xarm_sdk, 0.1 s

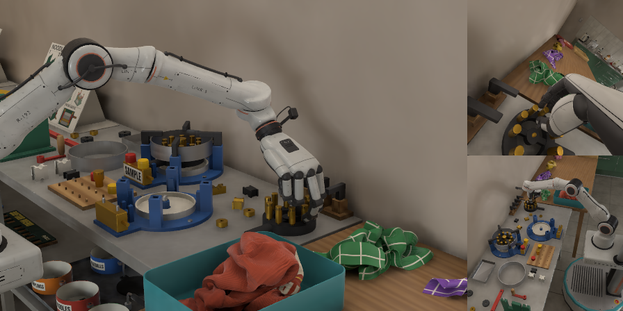R 726 -385 855, 5 -6 -100, -9 -99 6, 20, tips 22 46 177, 34 88 178, 9 88 178, -14 57 92, -30 56 82. Base. Camera -455 -1437 1513, 64 70 -31, 74 -68 -1
arm.set_servo_cartesian([725.6, -384.6, 854.9, 176.7, -3.0, -5.2])
arm.set_gripper_position(126)
arm.move_thumb(21.6, 46.2, 176.6)
arm.move_index(33.7, 87.5, 178.3)
arm.move_middle(8.5, 88.0, 178.0)
arm.move_ring(-13.9, 57.1, 91.7)
arm.move_little(-30.4, 55.8, 82.2)
base.move(0.0, 0.0, 0.0)

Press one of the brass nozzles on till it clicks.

arm.set_servo_cartesian([725.3, -384.3, 881.9, 176.7, -3.1, -5.2])
arm.set_gripper_position(127)
arm.move_thumb(21.5, 46.4, 176.6)
arm.move_index(33.6, 87.4, 178.5)
arm.move_middle(8.5, 87.9, 178.0)
arm.move_ring(-14.0, 56.9, 93.0)
arm.move_little(-30.4, 55.8, 84.2)
